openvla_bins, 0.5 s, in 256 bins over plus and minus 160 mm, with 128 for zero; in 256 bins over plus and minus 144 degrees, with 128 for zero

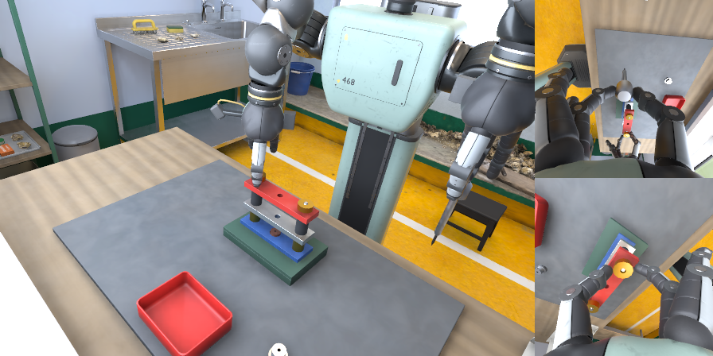R -17 -13 692, -8 84 54, 8 -54 84, 32, tips 0 -26 145, 23 96 135, 0 24 147, -23 95 136. L 262 6 470, -9 83 54, -68 35 -65, 20, tips 0 20 145, 23 -78 145, 0 -17 146, -23 -78 145. Base. Camera 532, 8 -84 -54

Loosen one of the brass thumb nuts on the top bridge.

129 128 128 124 173 158 64 128 128 128 128 127 128 128 128 128 128 130 127 128 128 128 128 128 128 11 128 128 128 128 128 128 128 128 128 128 128 128 128 128 128
